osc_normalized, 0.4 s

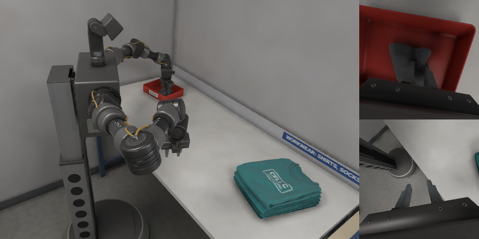R 329 -341 271, 1 34 -94, 100 -5 0, 39. L 515 675 37, 13 28 -95, 52 -84 -17, 22. Base. Camera 99 -1268 1046, 22 82 -53, 97 -23 6

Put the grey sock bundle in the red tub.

[0.000, 0.000, 0.000, 0.000, 0.000, 0.000, 0.29, 0.019, -0.026, 0.015, -0.047, -0.030, 0.000, 0.37, 0.000, 0.000, 0.000]
